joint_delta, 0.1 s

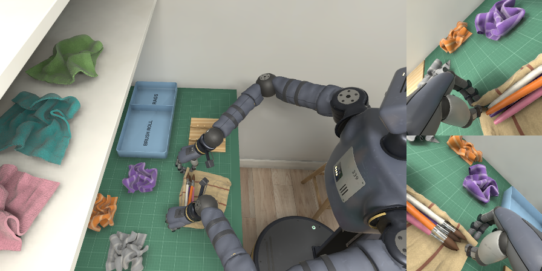R joints 64 45 -85 94 39 -55 59, 605 -201 806, 0 0 -100, 100 7 0, 15, tips 15 32 124, 24 63 125, 7 62 125, -10 40 66, -22 39 60. L joints 75 18 -101 80 41 -59 77, 619 26 799, -2 0 -100, -100 7 2, 4, tips 15 -39 123, 23 -58 124, 6 -57 124, -10 -42 58, -22 -41 52. Torso joints 678. Base. Camera 513 447 1840, 3 -63 -78, -100 -4 0

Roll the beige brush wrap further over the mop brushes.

R501499500498501500499501t500501500i500499500m500500500r500500499l500500500 L501500501500501499499499t500499499i500500500m500500500r500500500l500500500 B500500500
